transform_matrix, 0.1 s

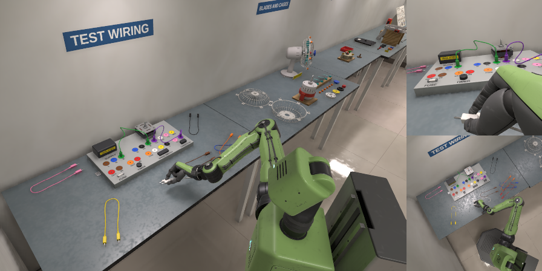R 483 -351 60, 60 31 -74, 60 -78 16, 0, tips 16 36 124, 16 57 126, 6 44 67, -10 41 59. Base. Camera 240 449 957, 11 -79 -61, -98 -20 9
matrix: 0.527 0.600 0.602 0.483 0.540 -0.783 0.307 -0.351 0.656 0.163 -0.737 0.060; gripper: 0.000; thumb: 0.016 0.036 0.124; index: 0.016 0.057 0.126; middle: 0.006 0.044 0.067; ring: -0.010 0.041 0.059
base: 0.000 0.000 0.000

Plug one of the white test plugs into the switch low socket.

matrix: 0.467 0.561 0.684 0.493 0.599 -0.769 0.222 -0.347 0.651 0.306 -0.695 0.114; thumb: 0.017 0.050 0.120; index: 0.018 0.043 0.121; middle: 0.006 0.044 0.064; ring: -0.010 0.041 0.057
